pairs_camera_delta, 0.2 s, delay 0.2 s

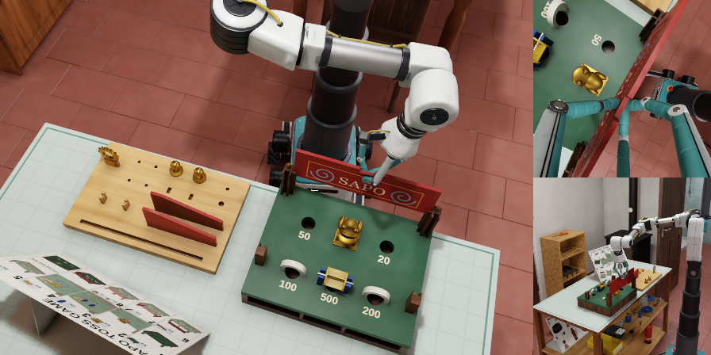R 218 -6 1197, -24 44 87, 31 -81 50, 2, tips 0 -10 198, 3 5 198, -4 5 197. Base. Camera 1241, 2 -53 -85

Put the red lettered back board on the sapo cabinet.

position x=-1 y=+21 z=+34 rotation rx=-0.1 ry=+0.0 rz=+0.0 grip=+43 thumb thumb_x=+0 thumb_y=+29 thumb_z=-13 index index_x=-33 index_y=-22 index_z=-22 middle middle_x=+31 middle_y=-21 middle_z=-19 | base forward=+0 left=+0 turn_left=+0.0
